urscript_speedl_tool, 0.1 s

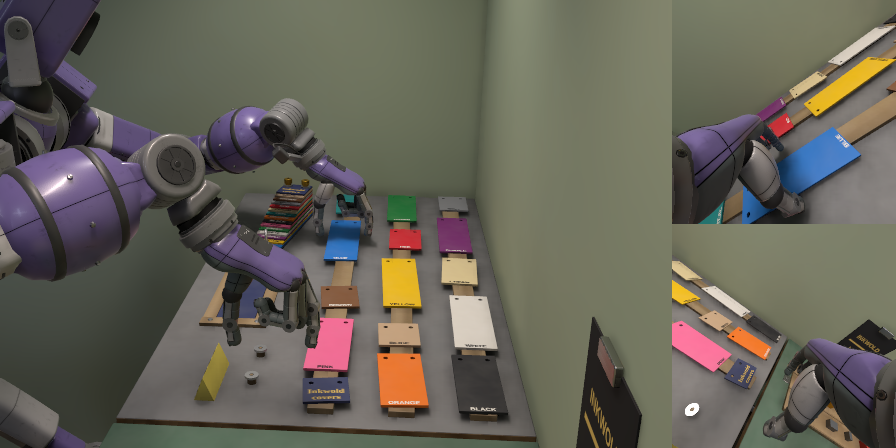R -72 436 803, 0 100 0, 100 0 -7, 48, tips 15 4 125, 15 90 126, 6 44 74, -10 40 66. L 14 527 1376, 2 100 0, -100 2 6, 49, tips 15 -3 125, 15 -90 126, 6 -44 74, -10 -40 66. Base. Camera 558, 0 35 94, 100 0 0

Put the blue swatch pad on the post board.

speedl(in_tool([0.000, 0.000, 0.000, 0.00, 0.00, 0.00]), a=5) # right
rq_move(126) # right
set_thumb([0.000, 0.000, 0.000]) # right
set_index([0.000, 0.000, 0.000]) # right
set_middle([0.000, 0.000, 0.000]) # right
set_ring([0.000, 0.000, 0.000]) # right
speedl(in_tool([0.000, 0.000, 0.000, 0.00, 0.00, 0.00]), a=5) # left
rq_move(126) # left
set_thumb([0.000, 0.000, 0.000]) # left
set_index([0.000, 0.000, 0.000]) # left
set_middle([0.000, 0.000, 0.000]) # left
set_ring([0.000, 0.000, 0.000]) # left
set_base([0.000, 0.000, 0.00])
